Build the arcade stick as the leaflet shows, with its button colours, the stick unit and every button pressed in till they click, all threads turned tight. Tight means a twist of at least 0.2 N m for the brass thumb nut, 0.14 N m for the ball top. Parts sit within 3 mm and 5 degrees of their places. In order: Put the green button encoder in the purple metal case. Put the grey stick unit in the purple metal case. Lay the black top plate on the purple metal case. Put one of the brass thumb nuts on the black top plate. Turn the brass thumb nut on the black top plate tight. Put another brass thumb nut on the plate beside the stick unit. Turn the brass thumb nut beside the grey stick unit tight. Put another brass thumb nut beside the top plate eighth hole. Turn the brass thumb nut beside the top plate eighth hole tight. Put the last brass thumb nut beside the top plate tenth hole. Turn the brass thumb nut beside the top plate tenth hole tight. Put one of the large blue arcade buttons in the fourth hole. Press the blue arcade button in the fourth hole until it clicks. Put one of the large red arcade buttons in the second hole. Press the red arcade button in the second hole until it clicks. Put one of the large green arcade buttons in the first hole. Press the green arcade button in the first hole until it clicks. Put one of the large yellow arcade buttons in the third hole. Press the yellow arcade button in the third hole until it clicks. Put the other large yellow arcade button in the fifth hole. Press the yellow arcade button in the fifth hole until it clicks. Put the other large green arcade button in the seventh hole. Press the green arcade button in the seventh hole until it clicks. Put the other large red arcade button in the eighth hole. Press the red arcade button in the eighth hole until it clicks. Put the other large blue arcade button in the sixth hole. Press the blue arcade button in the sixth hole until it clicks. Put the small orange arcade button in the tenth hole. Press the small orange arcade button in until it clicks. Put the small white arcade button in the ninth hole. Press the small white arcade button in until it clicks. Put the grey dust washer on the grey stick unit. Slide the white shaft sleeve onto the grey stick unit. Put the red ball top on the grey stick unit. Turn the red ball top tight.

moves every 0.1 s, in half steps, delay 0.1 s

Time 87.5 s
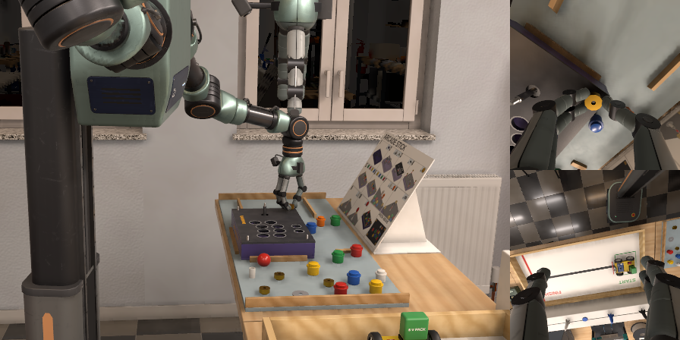C513 R514527477500600500503500600126t500425646i512574647m488574647e450497439 L530641741500600500576500565018t500518645i512484646m488482646e466557700

L497498499500406500500t500503500i500496500m500497500
L496498500500384500500i500497500m500498500
L494498501500380500500
L496498500500378500500t500502500i500498500m500499500
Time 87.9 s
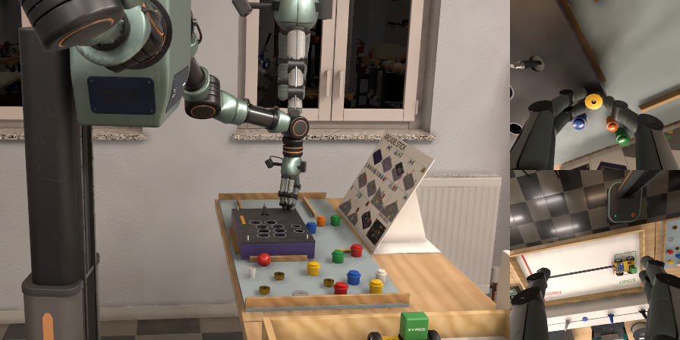C513 R514527477500600500503500600126t500425646i512574647m488574647e450497439 L530641741500600500530500595025t500521645i512480646m488479646e466557700

L496498500500380500500t500502500i500498500
L495498498500376500500t500502500m500499500
L495498498500376500500t500502500
L496498497502378499500
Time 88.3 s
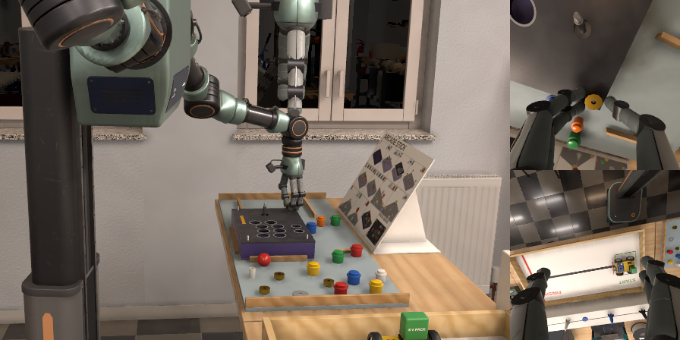C513 R514527477500600500503500600126t500425646i512574647m488574647e450497439 L529641741500600500447500585028t500523645i512478646m488478646e466557701

L498498496502376499500
L498498496500378500500
L499498498499376498500
L499498498499378498500
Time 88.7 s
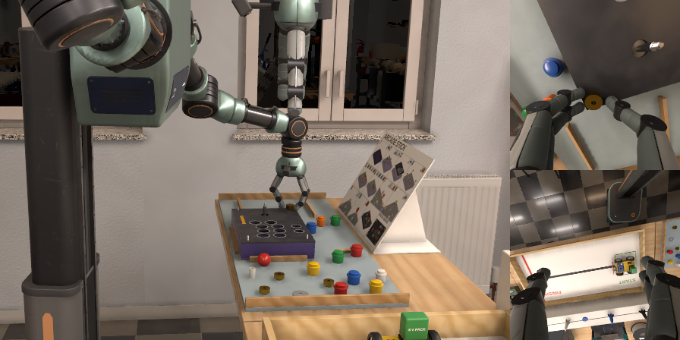C513 R514527477500600500503500600126t500425646i512574647m488574647e450497439 L529641741500600500401500516030t500524645i512477646m488477646e465557701

L497498499500378500500
L499498498500380500500
L499498498500380500500
L499498498499380498500
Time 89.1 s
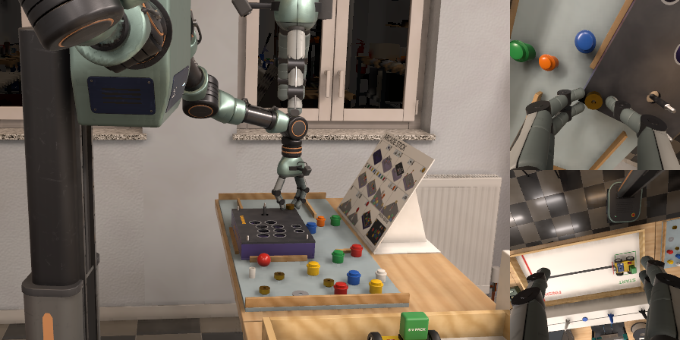C513 R514527477500600500503500600126t500425646i512574647m488574647e450497439 L529641740500600500424500436030t500524645i512477646m488477646e465557701

L499498498500378500500
L499498498500378500500
L502498499500376500500
L500498500500378500500
